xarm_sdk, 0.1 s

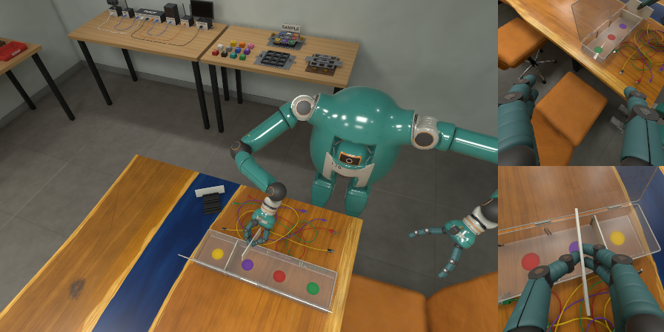R 564 -272 895, 57 -22 -79, -24 -97 10, 0, tips 0 -7 144, 12 7 146, -12 8 146. L 467 309 1036, 46 -54 -70, -77 -64 -1, 126, tips 0 75 145, 12 -74 147, -12 -74 147. Base. Camera 1100 -19 2017, -60 -28 -75, -37 93 -4
right.set_servo_cartesian([564.0, -272.2, 895.0, 172.6, -36.9, -9.2])
right.set_gripper_position(0)
right.move_thumb(0.0, -7.2, 144.5)
right.move_index(11.5, 7.1, 146.1)
right.move_middle(-11.5, 7.6, 146.1)
left.set_servo_cartesian([467.4, 309.4, 1036.4, -179.1, -45.2, -50.7])
left.set_gripper_position(850)
left.move_thumb(0.0, 75.1, 145.4)
left.move_index(11.5, -74.1, 146.5)
left.move_middle(-11.5, -74.1, 146.5)
base.move(0.0, 0.0, 0.0)

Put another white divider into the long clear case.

right.set_servo_cartesian([590.1, -232.7, 889.0, 172.6, -36.9, -2.7])
right.move_thumb(0.0, 19.9, 127.4)
right.move_index(11.5, -15.9, 133.1)
right.move_middle(-11.5, -15.3, 133.1)
left.set_servo_cartesian([467.3, 309.4, 1036.4, -179.1, -45.2, -50.7])
base.move(0.0, 0.3, 0.0)
